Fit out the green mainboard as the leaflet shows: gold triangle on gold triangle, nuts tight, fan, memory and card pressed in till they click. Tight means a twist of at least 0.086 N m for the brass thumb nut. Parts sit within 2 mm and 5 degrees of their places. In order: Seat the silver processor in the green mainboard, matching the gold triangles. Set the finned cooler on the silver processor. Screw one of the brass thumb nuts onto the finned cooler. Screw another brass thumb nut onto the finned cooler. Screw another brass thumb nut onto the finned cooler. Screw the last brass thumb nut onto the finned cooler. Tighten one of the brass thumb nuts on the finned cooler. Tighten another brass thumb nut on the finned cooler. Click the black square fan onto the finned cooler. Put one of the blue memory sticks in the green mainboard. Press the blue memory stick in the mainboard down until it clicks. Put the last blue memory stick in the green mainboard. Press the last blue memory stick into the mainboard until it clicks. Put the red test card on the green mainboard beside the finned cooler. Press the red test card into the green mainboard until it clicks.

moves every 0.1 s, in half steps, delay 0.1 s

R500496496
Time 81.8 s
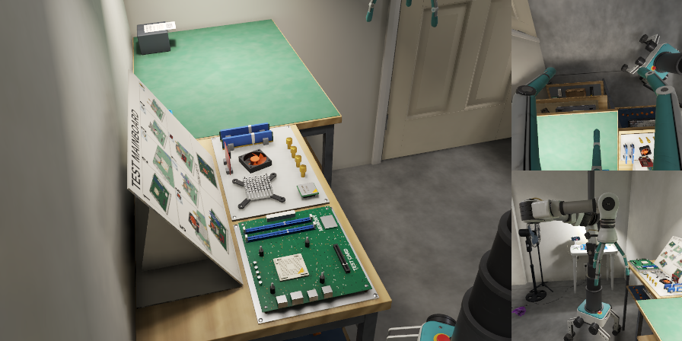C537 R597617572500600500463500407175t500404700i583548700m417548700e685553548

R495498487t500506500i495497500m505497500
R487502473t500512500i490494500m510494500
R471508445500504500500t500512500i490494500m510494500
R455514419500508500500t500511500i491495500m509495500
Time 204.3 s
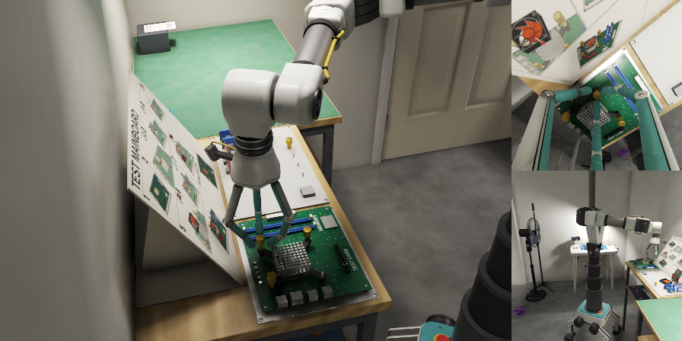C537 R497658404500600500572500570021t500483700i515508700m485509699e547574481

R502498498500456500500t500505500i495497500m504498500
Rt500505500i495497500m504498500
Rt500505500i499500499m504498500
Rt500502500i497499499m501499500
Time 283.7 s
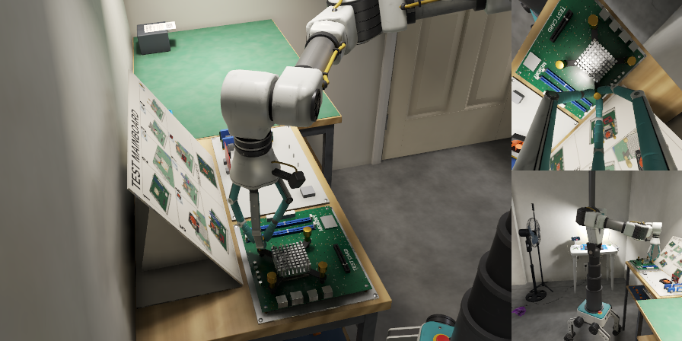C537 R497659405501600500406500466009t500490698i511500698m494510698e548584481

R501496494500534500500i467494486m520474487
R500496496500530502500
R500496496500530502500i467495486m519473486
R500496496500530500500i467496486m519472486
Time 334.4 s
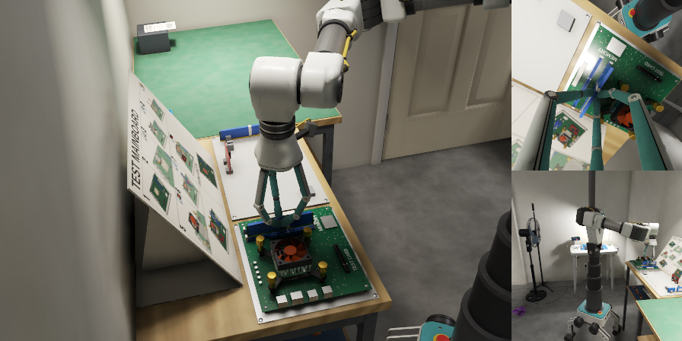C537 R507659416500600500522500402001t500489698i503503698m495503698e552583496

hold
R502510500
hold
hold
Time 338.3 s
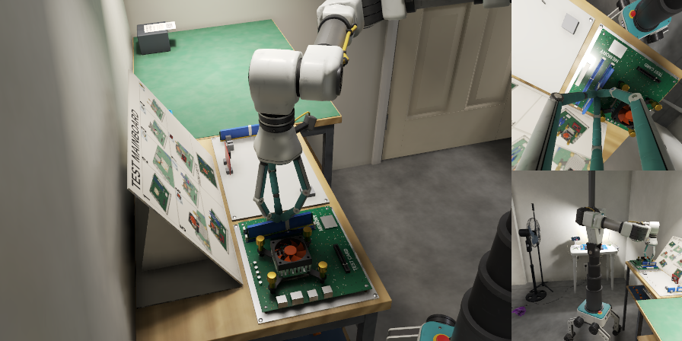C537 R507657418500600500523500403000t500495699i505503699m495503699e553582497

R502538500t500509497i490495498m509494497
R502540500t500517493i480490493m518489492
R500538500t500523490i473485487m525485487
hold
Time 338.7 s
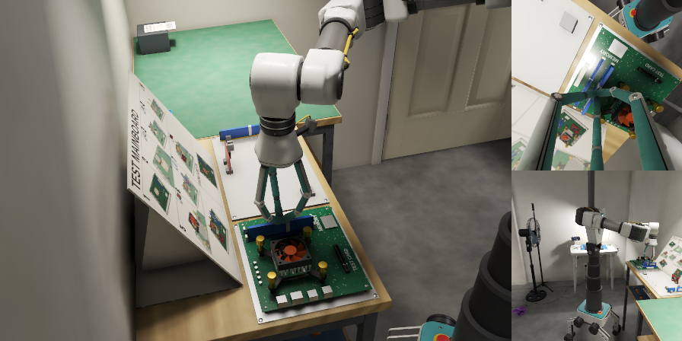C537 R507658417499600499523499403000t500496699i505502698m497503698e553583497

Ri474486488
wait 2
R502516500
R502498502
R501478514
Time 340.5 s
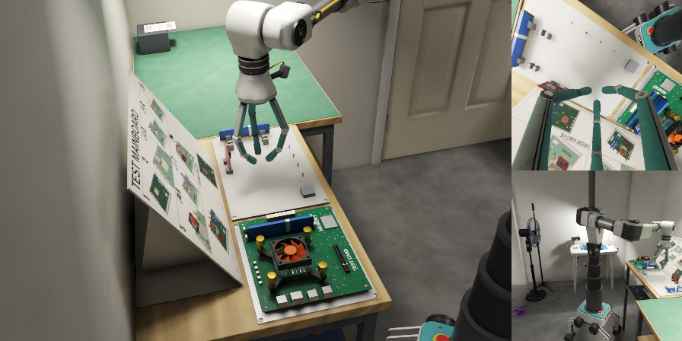C537 R497652464500600499523499403024t500482699i516509700m485509699e567577523

R472498626e533488537
R472498628e531490533
R474502628e524492526
R474504624
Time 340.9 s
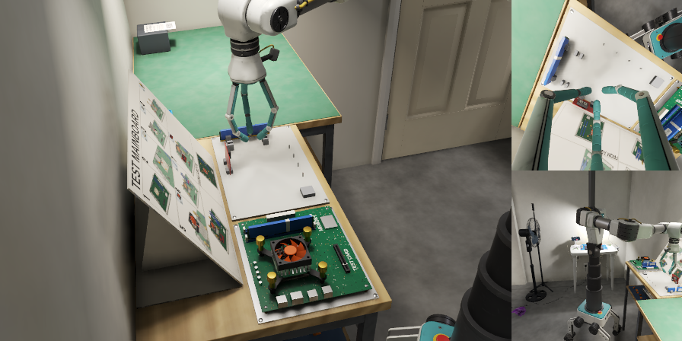C537 R491652488500600500522500402024t500482699i516509700m485509699e573575531

R475510614
R479516592
R486522567
R492522537
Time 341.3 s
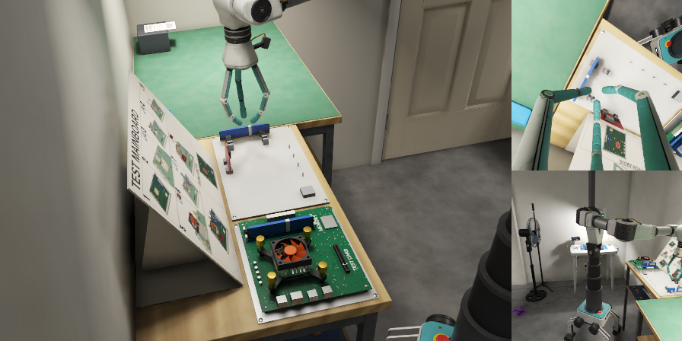C537 R487653505501600500522500402024t500482699i516509700m485509699e575575533

R498520516
R500514502
R502510498
R500506496
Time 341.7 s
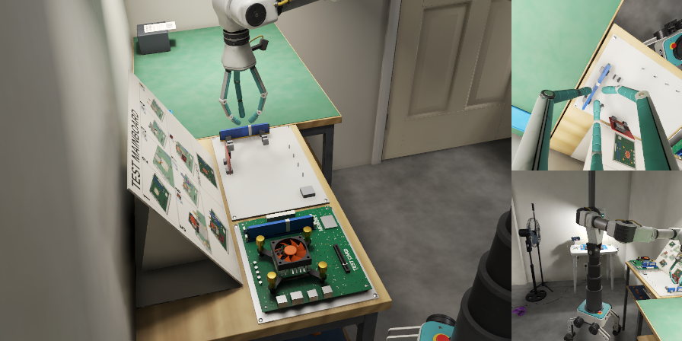C537 R486657511500600500522500402024t500482699i516509700m485509699e576577533

hold
R502500496
R502500496
hold
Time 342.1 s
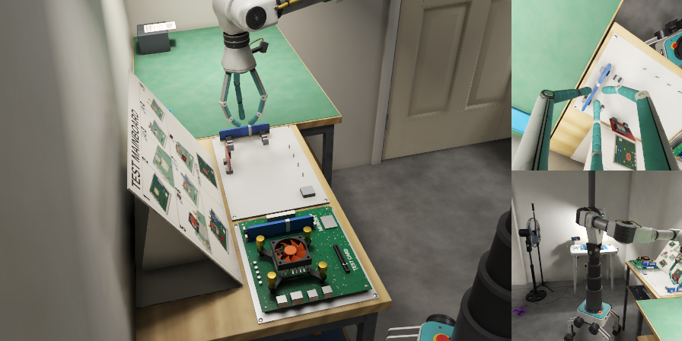C537 R486658511500600500522500402024t500482699i516509700m485509699e576577533

hold
hold
R500510498
R502524498
R502530498
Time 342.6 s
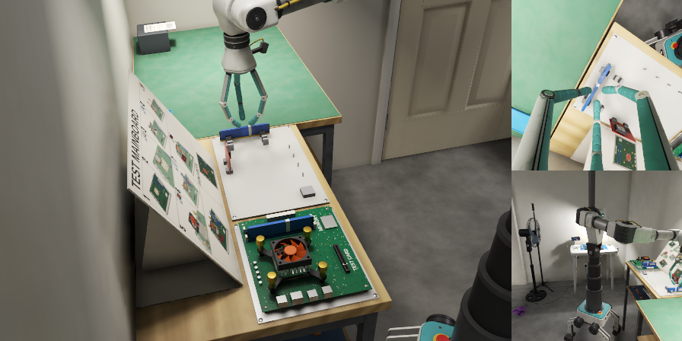C537 R486659511500600500522500402024t500482699i516509700m485509699e576577532

R502526498
R500516496
R500508496
hold
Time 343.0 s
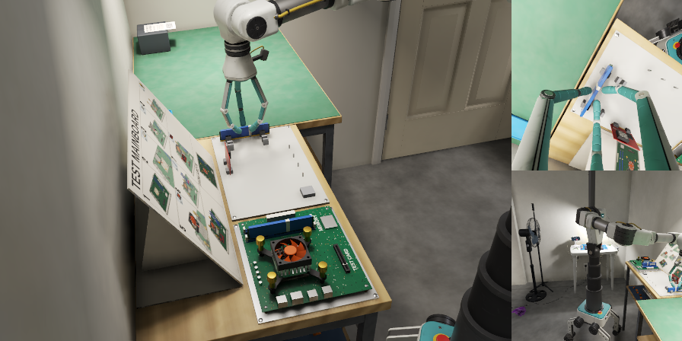C537 R486664511500600500522500402024t500482699i516509700m485509699e575580532

R502500498
hold
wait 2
Rt500502500i497499500m502499500
Rt500504500i495497500m504497500
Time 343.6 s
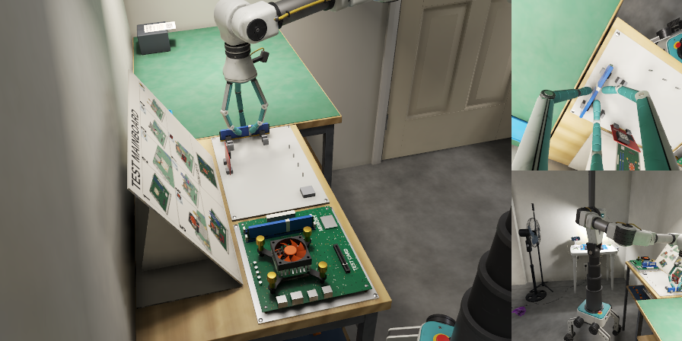C537 R486665511500600500522500402022t500482699i516509700m485509699e575580532

Rt500504500i495497500
Rt500504500i495497500m504497500
Rt500504500i495497500m504498500
Rt500504500i495497500m504498500
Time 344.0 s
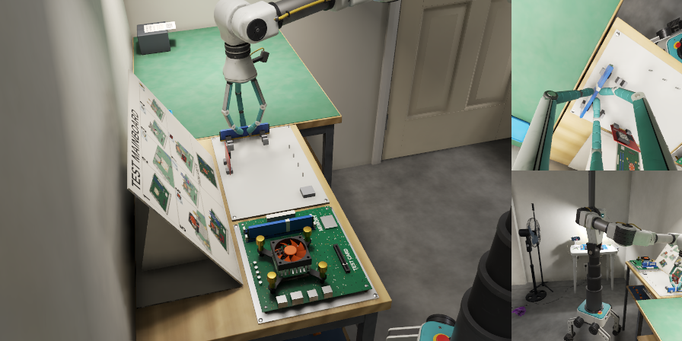C537 R487665511500600500522500402010t500487699i509505700m490505699e576580532

Rt500499500i495497500m504498500
Ri494497499m505497500
Rt500505498i495496497m505497498
Rt500514496i487492493m512493494
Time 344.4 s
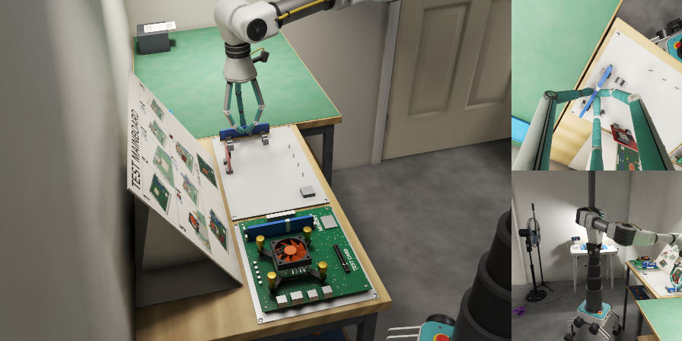C537 R487664511500600500522500402005t500486699i505503700m494503700e576580532

Rt500520493i479488489m520488489
Rt500520493i477486488m522487489
R500494496m521487489
R500480496t500519493
R501460494
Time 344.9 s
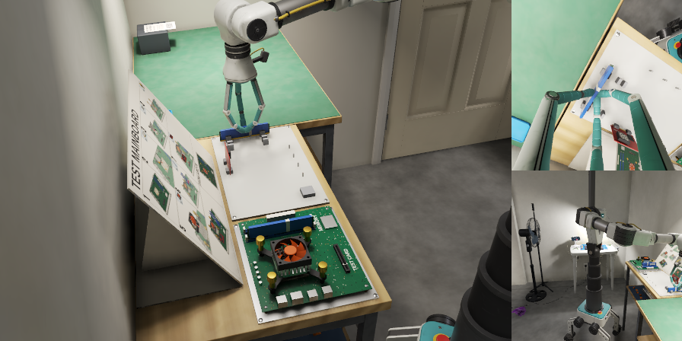C537 R486664511500600500522500402001t500489699i503503699m495503699e575580532

R503440488
R506426478e499464506
R512428459
R516436437
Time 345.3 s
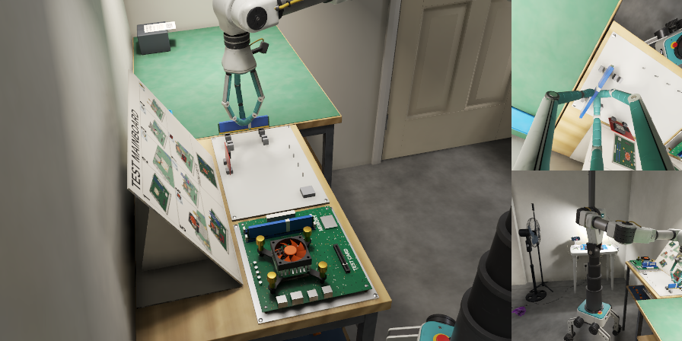C537 R487657509500600500522500402001t500489699i503503699m495503699e576577533

R523454406
R525468386
R528482370
R531492366e474502473
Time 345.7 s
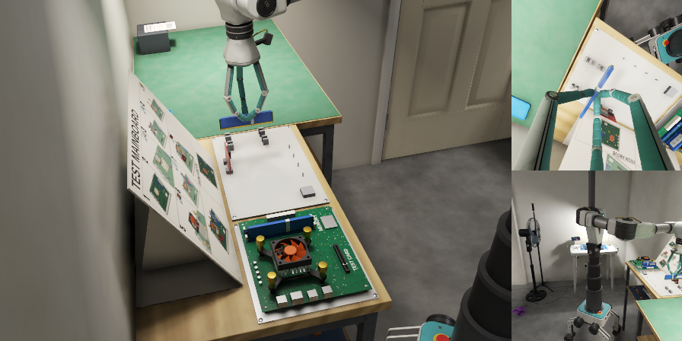C537 R490648496500600500522500402001t500489699i503503699m495503699e574573532

R531496364e471502469
R531498366e469504465
R531498366e468506461
R531498366
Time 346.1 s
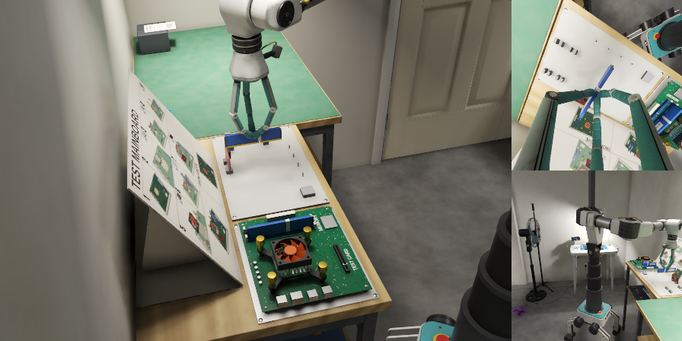C537 R495647472500600501522501402001t500489699i503503699m495503699e568574525

R531498366
R531498364
R533498365
R533500367
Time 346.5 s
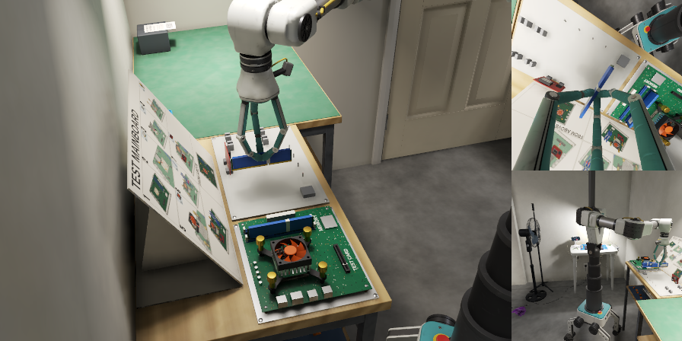C537 R499647452500600500522500402001t500489699i503503699m495503699e562574518

R532508370
R528518378e464512430
R521528404
R514534433
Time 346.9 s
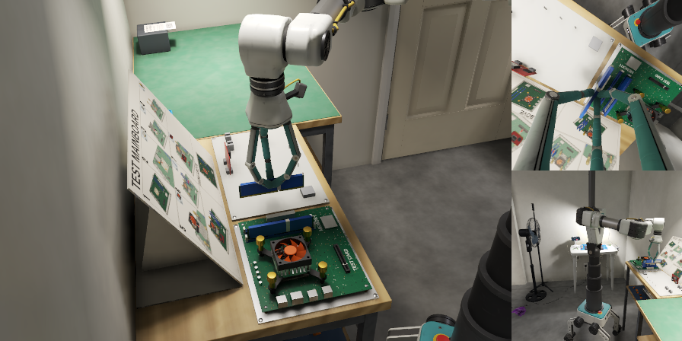C537 R504649431500600501522500402001t500489699i503503699m495503699e555577506

R509532465
R505528484
R503518494
R502512496
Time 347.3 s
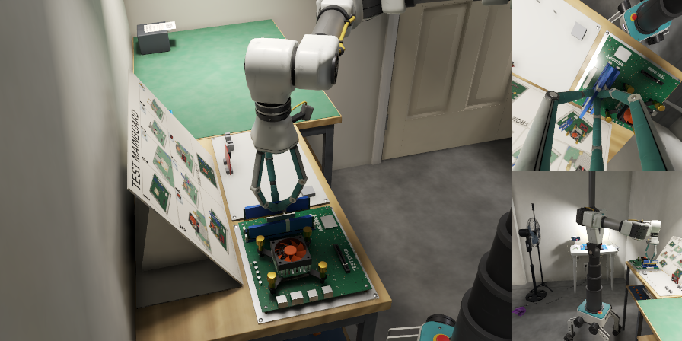C537 R506654422500600500522500402001t500489699i503503699m495503699e553579500

R502506498
R502504498
hold
hold
